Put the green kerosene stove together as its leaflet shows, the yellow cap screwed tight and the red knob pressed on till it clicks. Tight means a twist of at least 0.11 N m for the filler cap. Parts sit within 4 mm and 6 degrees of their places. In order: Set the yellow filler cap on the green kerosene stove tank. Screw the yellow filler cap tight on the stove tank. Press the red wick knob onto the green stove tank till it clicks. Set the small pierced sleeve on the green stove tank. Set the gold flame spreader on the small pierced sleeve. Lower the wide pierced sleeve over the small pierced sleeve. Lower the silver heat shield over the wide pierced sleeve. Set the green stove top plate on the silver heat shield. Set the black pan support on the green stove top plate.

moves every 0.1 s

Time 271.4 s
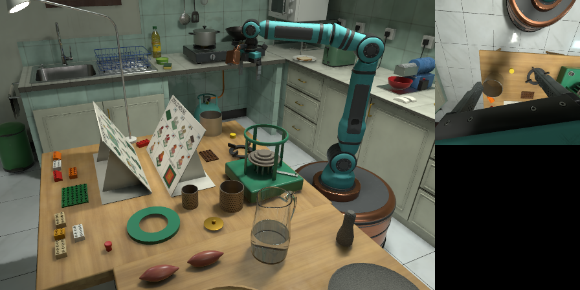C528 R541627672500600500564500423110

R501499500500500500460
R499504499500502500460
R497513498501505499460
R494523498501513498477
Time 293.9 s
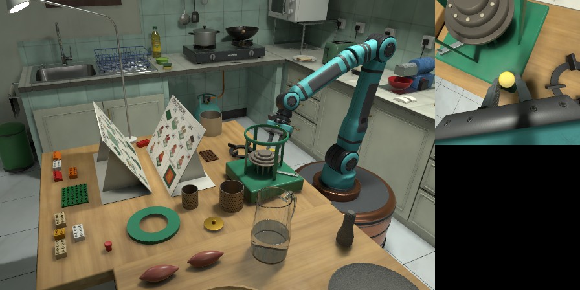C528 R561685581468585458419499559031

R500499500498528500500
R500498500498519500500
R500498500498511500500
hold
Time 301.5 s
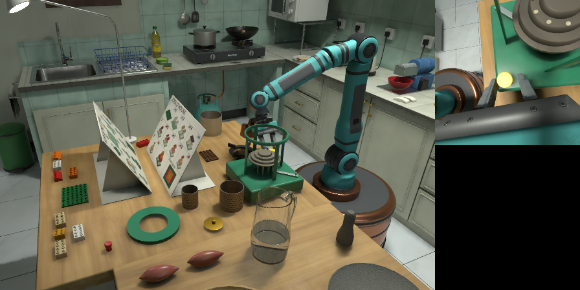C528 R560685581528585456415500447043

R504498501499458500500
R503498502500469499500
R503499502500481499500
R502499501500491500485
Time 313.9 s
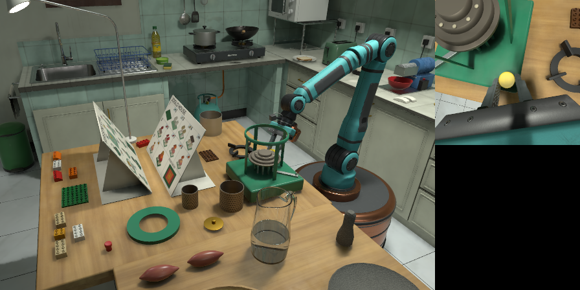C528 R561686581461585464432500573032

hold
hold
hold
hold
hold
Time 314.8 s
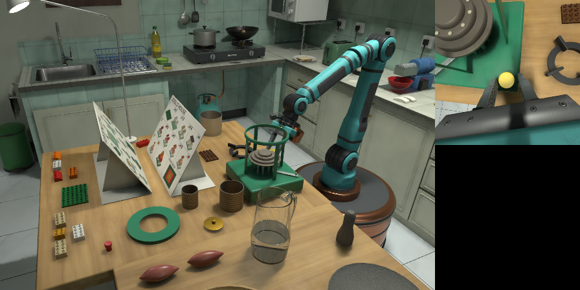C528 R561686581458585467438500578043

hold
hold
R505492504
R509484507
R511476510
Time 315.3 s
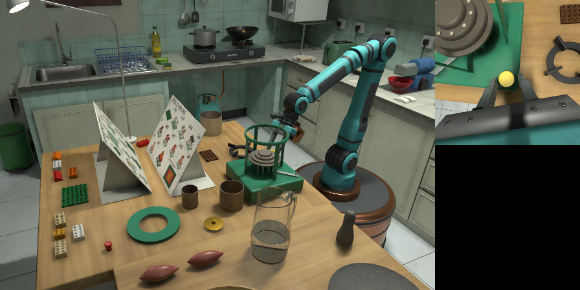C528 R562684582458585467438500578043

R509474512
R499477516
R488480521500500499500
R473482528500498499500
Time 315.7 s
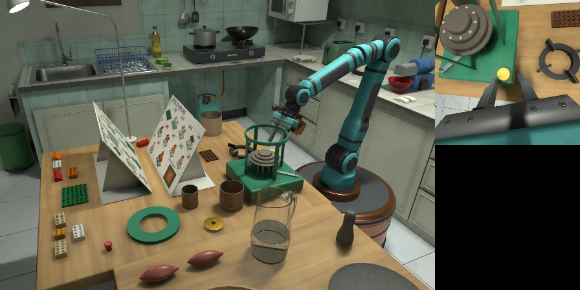C528 R563676587458585467438500578043

R460483534500496499500
R450483539501492499500
R444484542501490499500
R441486543502488499500
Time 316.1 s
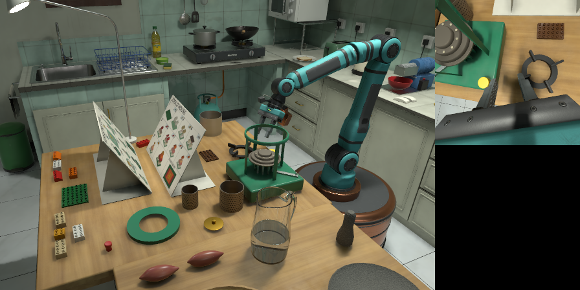C528 R548671598462586465432500573043

R438488543501487499500
R437490541501486500500
R435493539501486500500
R434496536502487500500
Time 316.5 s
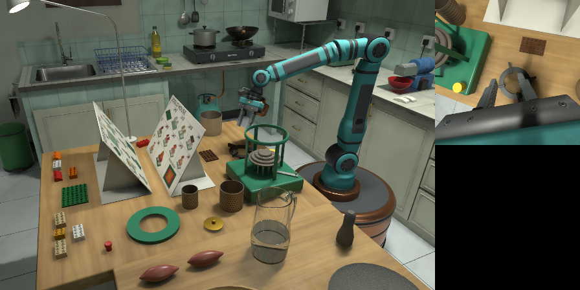C528 R528668611469586460422501562043

R434498534502488500500
R440499531501490500500
R448498529501493500500
R460497523500496500500
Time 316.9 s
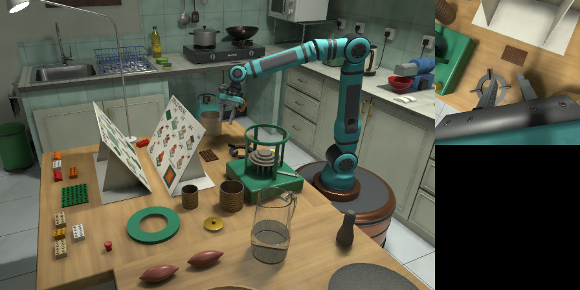C528 R508668622475587458415500552043

R471497517
R483497510
hold
hold
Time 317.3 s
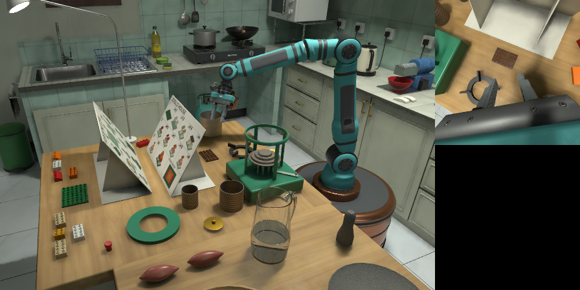C528 R500667626476587458414500551043

hold
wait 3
R502498499
hold
hold
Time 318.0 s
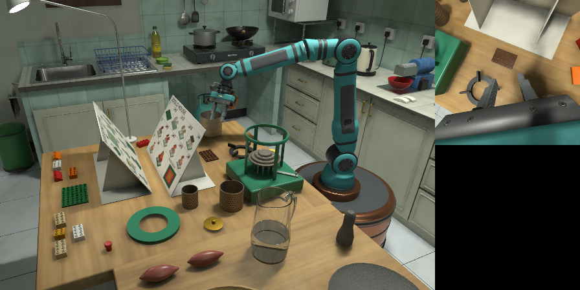C528 R500667626475587458414500551043

hold
hold
B500499500
B499496502
R501499500 B499491504
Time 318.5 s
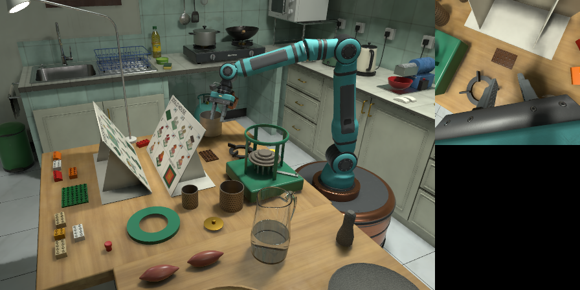C528 R500667627476587458414500550043

B498486506
B498481507
B497477510
B496473512
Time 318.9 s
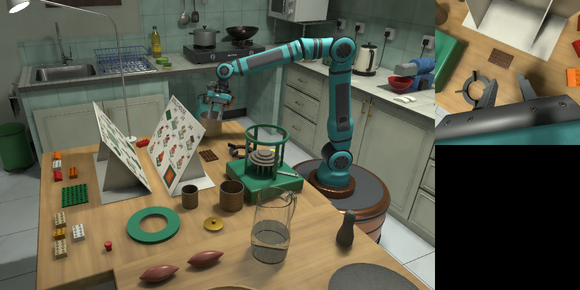C528 R496667629477587457412500548043

B496468513
B495464515
B495460517
B495456518
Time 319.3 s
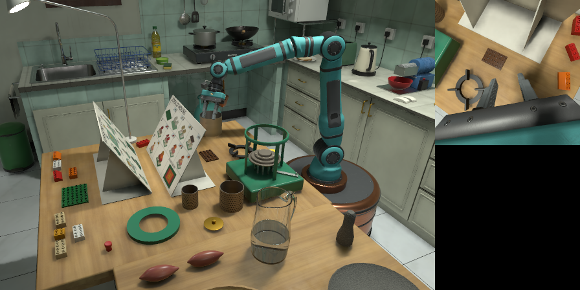C528 R489667634479587456410500544043

B494452520
B494448522
B493445523
B493442524
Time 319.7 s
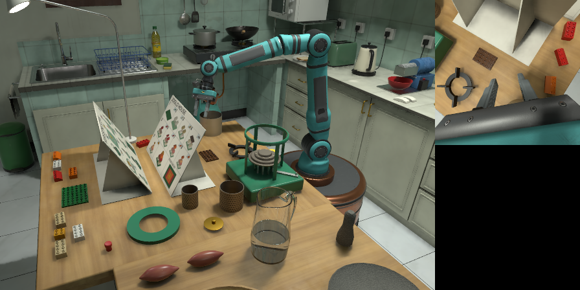C528 R478667641482587455408500538043

B493439525
B493436527
B492433528
B492431528
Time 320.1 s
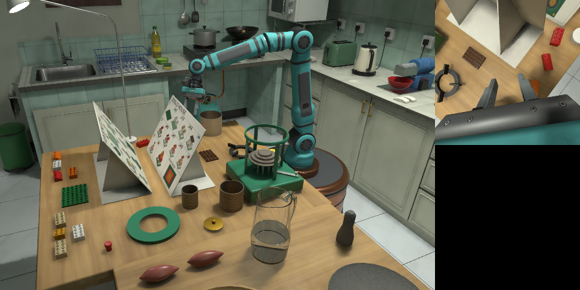C528 R467667646485587454405500531043

B492430529
B492429530
B492427531
B492425531
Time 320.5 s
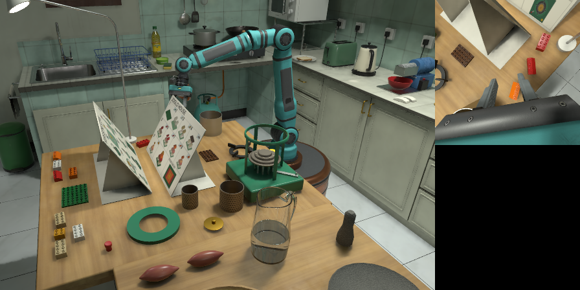C528 R449667653490587452402500522043

B491425531
B491425531
B492425532
B492425532
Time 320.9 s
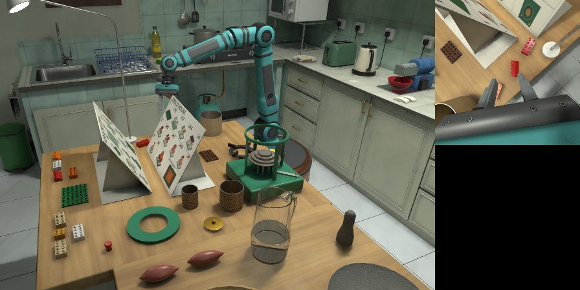C528 R433667658494587451401500512043

B492425531
B491426530
B492427530
B492429530
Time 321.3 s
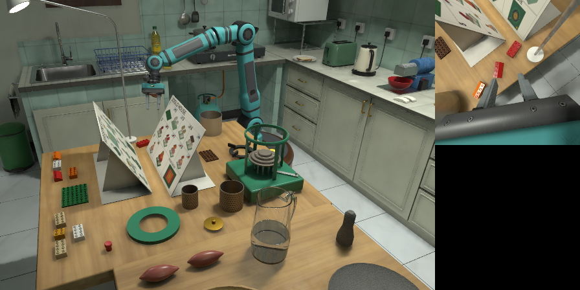C528 R416667662499587451400500503043

B492430530
B492432529
B492434527
B493437526
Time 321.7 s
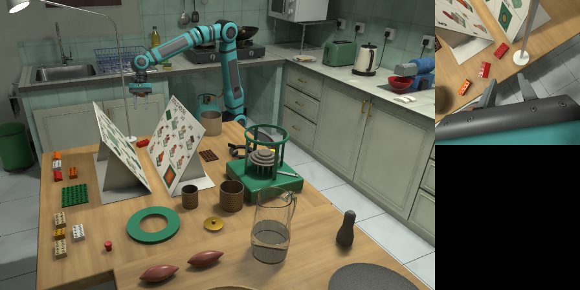C528 R400667664503587451400500495043

B493440525
B493443524
B493446523
B494449521
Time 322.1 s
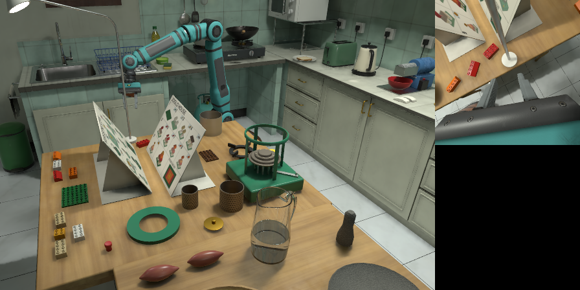C528 R388667664506587452401500487043

B495453519
B495457518
B495461517
B495465515
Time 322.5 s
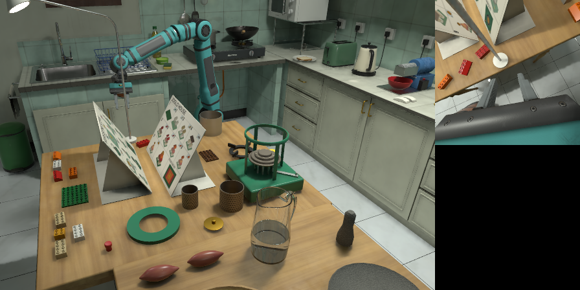C528 R378667663509587452402500482043

B496469513
B497474511
B497479509
B498483507
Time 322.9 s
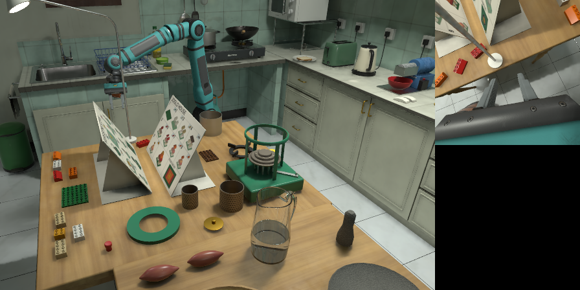C528 R372667663511587452402500479043

B498487505
B499492503
hold
hold
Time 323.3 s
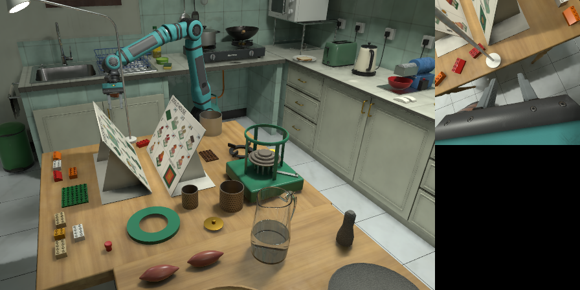C528 R371667663511587452402500478043

hold
hold
hold
hold
B500497502
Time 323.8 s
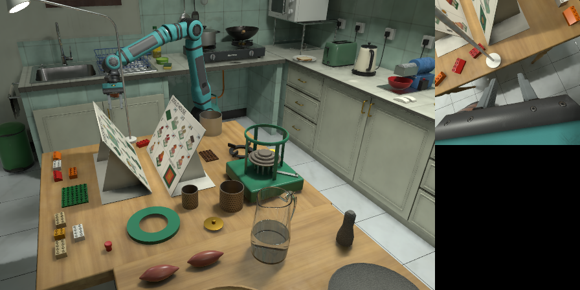C528 R371667663511587452402500478043

B500493504
B500488506
B500485508
B500482511
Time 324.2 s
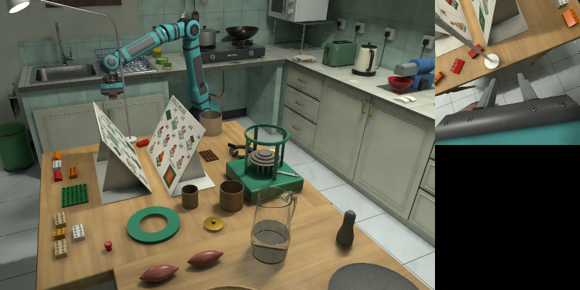C528 R368667661512587453403500476043

B501478513
B501474515
B501471517
B501468519
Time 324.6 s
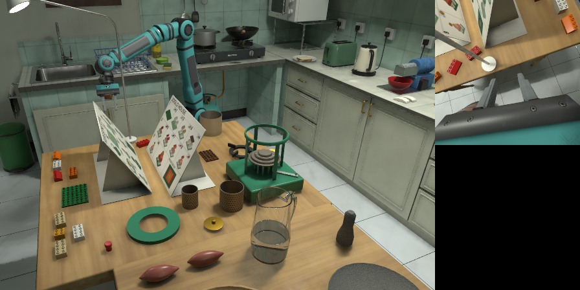C528 R364667657514587453404500472043

B501464521
B501461522
B501458524
B501455526
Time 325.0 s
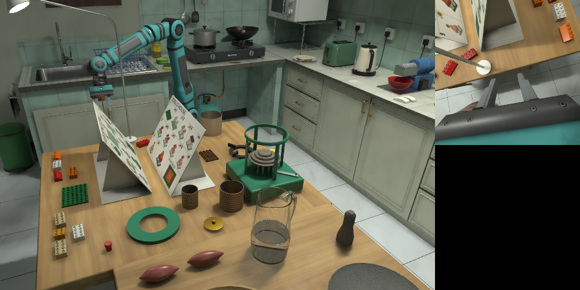C528 R358667651517587454406500465043

B501452528
B502449530
B502446532
B502443533
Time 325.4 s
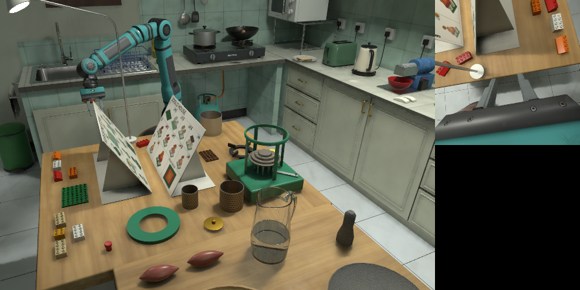C528 R351667642521587456410500457043

B502441534
B503439535
B503436537
B503434538
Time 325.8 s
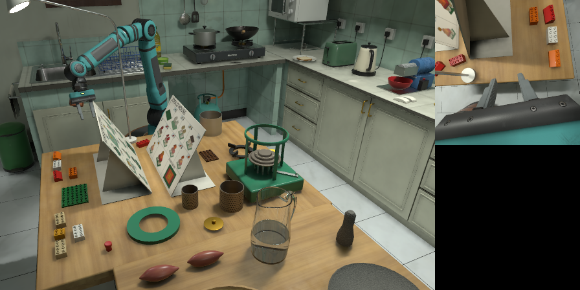C528 R344667631526587459415500447043

B503433539
B503431540
B503429541
B503428542
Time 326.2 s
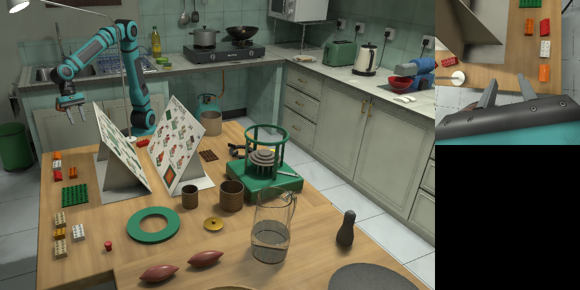C528 R337667618531587462422500437043

B504427543
B504426544
B503425544
B503424544
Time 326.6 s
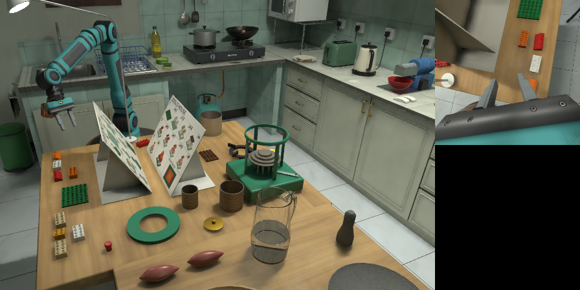C528 R332667602536587467431500427043

B504423544
B504423544
B504423545
B504423545
